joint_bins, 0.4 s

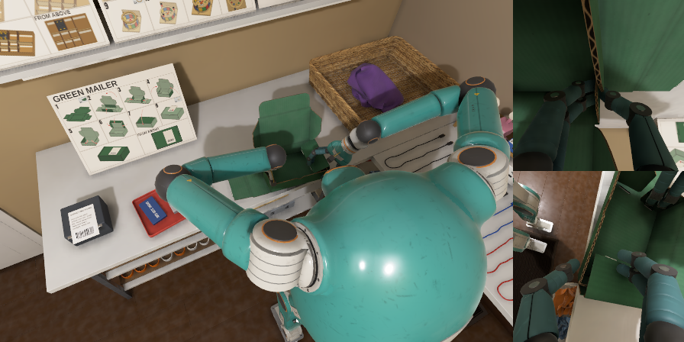R joints 74 67 -89 129 57 -41 66, 357 -98 57, 19 46 -87, 88 31 35, 54, tips 0 -36 146, 12 35 146, -12 35 147. L joints 72 45 -83 116 38 -75 -3, 455 77 36, 48 -7 -87, 15 99 0, 0, tips 0 6 145, 12 -8 146, -12 -7 145. Torso joints 478. Base. Camera -119 346 936, 52 -22 -83, -37 -93 2

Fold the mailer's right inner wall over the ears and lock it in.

149 127 115 116 182 124 63 120 128 129 128 128 128 128 128 129 128 128 128 128 128 128 128 128 0 128 128 128 128 128 128 128 128 128 128 128 128 128
